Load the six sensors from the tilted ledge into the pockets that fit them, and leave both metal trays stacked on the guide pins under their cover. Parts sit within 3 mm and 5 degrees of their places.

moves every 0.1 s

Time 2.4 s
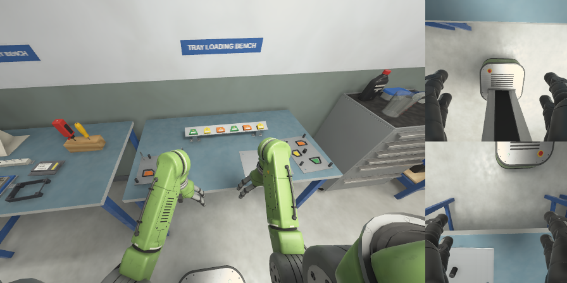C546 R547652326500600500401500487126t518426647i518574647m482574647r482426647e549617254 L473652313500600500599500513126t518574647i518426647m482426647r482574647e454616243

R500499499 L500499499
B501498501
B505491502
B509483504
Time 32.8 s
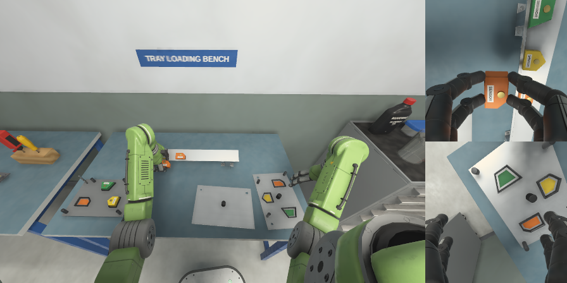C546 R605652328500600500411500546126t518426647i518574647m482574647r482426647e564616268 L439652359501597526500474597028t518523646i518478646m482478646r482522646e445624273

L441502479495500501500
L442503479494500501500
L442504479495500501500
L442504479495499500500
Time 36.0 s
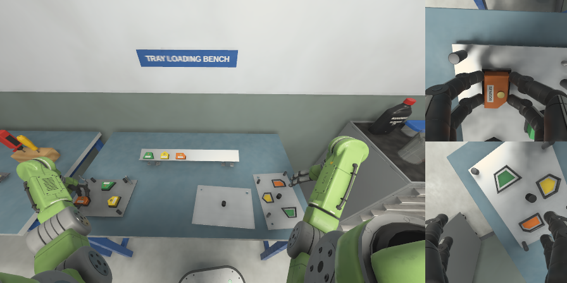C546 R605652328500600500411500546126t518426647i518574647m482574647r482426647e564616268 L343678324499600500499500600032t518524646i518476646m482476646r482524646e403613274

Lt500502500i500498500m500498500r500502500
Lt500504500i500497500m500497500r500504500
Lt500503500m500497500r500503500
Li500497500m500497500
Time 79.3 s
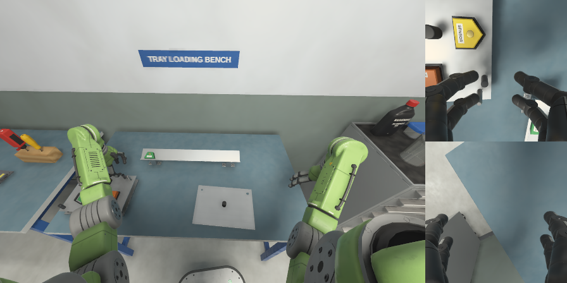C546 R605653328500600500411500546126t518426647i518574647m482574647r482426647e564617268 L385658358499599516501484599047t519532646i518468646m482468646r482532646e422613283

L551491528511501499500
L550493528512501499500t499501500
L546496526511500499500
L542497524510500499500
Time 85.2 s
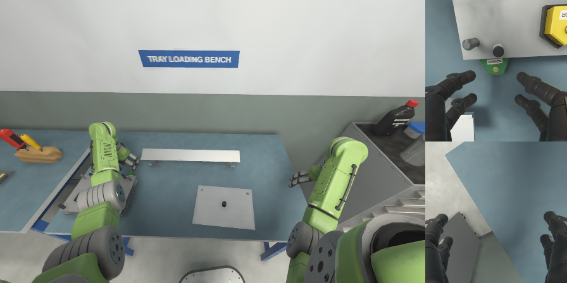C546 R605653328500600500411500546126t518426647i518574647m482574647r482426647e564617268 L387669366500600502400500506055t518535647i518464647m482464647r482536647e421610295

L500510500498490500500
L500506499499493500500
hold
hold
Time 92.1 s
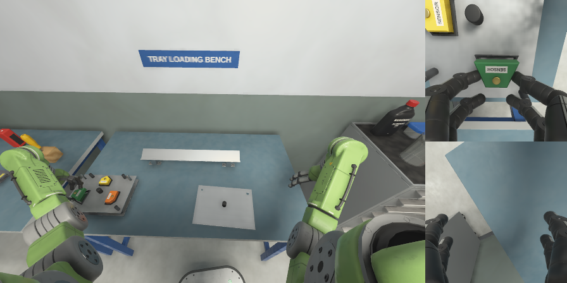C546 R605653328500600500411500546126t518426647i518574647m482574647r482426647e565617268 L340665326500600500497500400039t518528647i518472647m482477646r482523646e399613277

L500505499501500500500t500493499i501509498m500504499r500496499
L500508499i501510498
L500508498i502509497
L501506499t500495499i502507498m500499500r500501500
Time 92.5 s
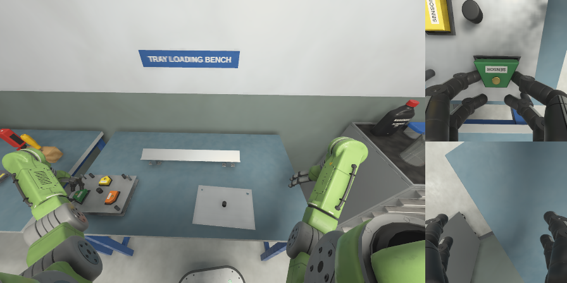C546 R605653328500600500411500546126t518426647i518574647m482574647r482426647e565617268 L340669326500600501497501400038t518527647i518472647m482480645r482520645e399614277

L500504499t500496499i502506499m500497501r500503501
L501502499t500498499i501503499m500499500r500501500
L501501499t500499500i500500501m500501500r500499500
L501500499t500501500i500499500m500501499r500499499
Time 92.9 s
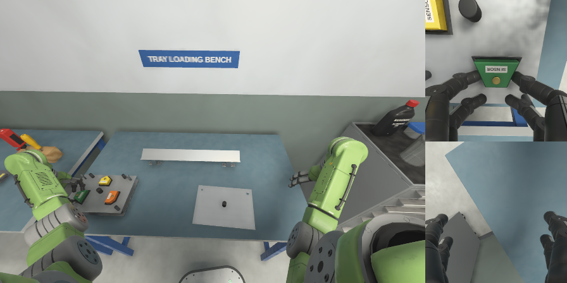C546 R605653328500600500411500546126t518426647i518574647m482574647r482426647e565617268 L340670326500600501497501400039t518527647i518472647m482479646r482521646e399614277

Lt500502500i500499500m500499500r500501500
Lt500502500i500498500m500498500r500502500
L501499499t500503500i500497500m500496500r500504500
Lt500503500i500496500m500491501r500508501
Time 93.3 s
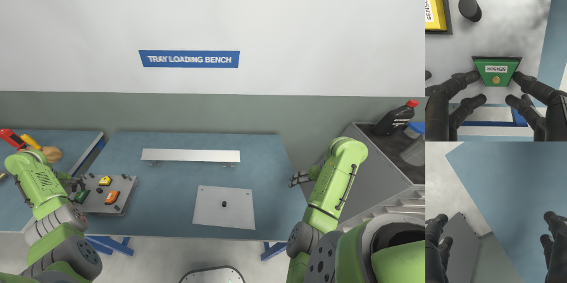C546 R605653328500600500411500546126t518426647i518574647m482574647r482426647e565617268 L340670326500600501497501400043t518529647i518470647m482478645r482522645e399614276

Li500498499r500508501
Li500500499m500493501r500507501
Lr500506501
Lt500500499r500506501
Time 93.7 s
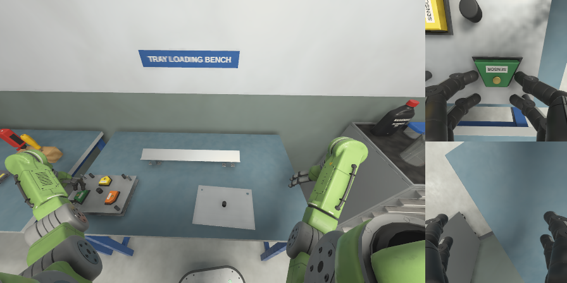C546 R605653328500600500411500546126t518426647i518574647m482574647r482426647e565617268 L340670326500600501497501400048t518532647i518468646m482470646r482529646e399614277

L501497498r500506501
L500492498
L502486499
L509482499500503499500r500501500
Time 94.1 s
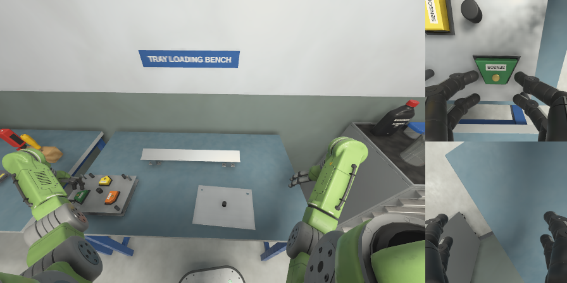C546 R605653328500600500411500546126t518426647i518574647m482574647r482426647e565617268 L340668326500600501497501400048t518532646i518468646m482469646r482534647e399614276

L520481499501507499500r500499499
L535485498501512498500r500498499
L549491498501517497500t500498500i500502500m500502500r500497500
L558494498501521497500t500496500i500505500m500504500r500496500
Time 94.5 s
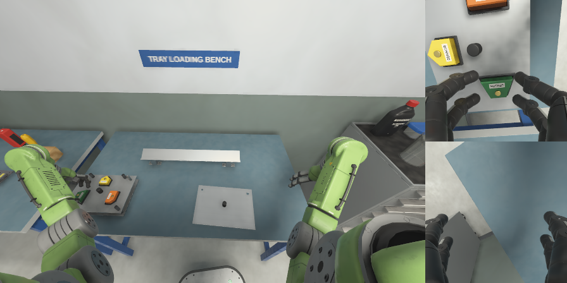C546 R605653328500600500411500546126t518426647i518574647m482574647r482426647e565617268 L351662326502600502484502401048t518532646i518468646m482469646r482533646e407619274

L561496498502523497500t500496500m500504500r500496500
L562498498503525496500t500496500i500505500m500504500r500495500
L561498498503526496500t500496500m500503500r500495500
L561499498503526496500i500504499m500504499r500496499
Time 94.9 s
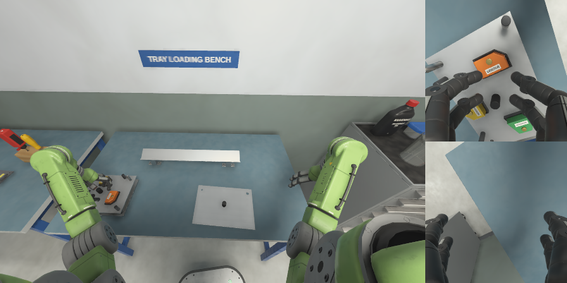C546 R605653328500600500411500546126t518426647i518574647m482574647r482426647e564617268 L379660326507600505448508415036t518527646i518474646m482474646r482527646e422624267

L561499498503527496500t500491497i500514496m500514496r500487496
L562500498504528496500t500498500i500503500m500503500r500497500
L562500498505528496500t500502501i500497501m500497501r500502501
L562501498505529497500t500504502
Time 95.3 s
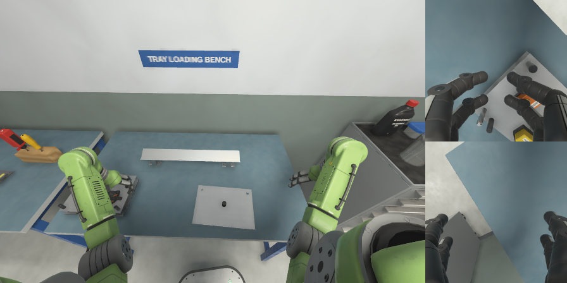C546 R605653328500600500411500546126t518426647i518574647m482574647r482426647e564617268 L405660326513599508420515442027t518523646i518479645m482479645r482521645e435626260

L561501498506529497500
L560501498506529497500m500498501
L561501498507529497500
L561502498508529497500
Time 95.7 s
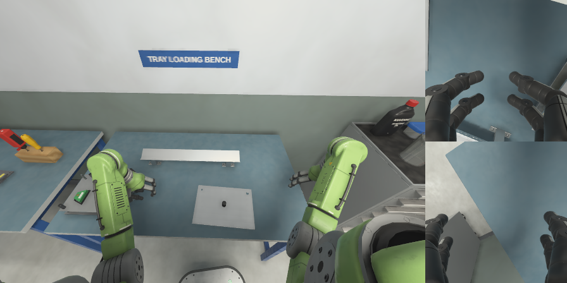C546 R605653329500600500411500546126t518426647i518574647m482574647r482426647e564617268 L430661326519598510404520482033t518525647i518475646m482475647r482525646e444629253

L561503498508529497500
L561503497508528498500
L561503497509528498500
L561503498510528498500
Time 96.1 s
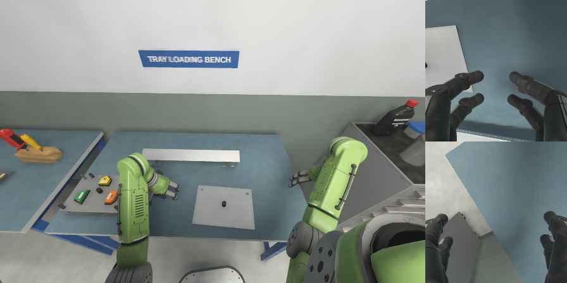C546 R605653329500600500411500546126t518426647i518574647m482574647r482426647e564617269 L453662326524596512404522519033t518525647i518475646m482475647r482525646e449635248

L561503498510527498500
L561504498510526499500
L561505498510525499500
L560505498510524499500
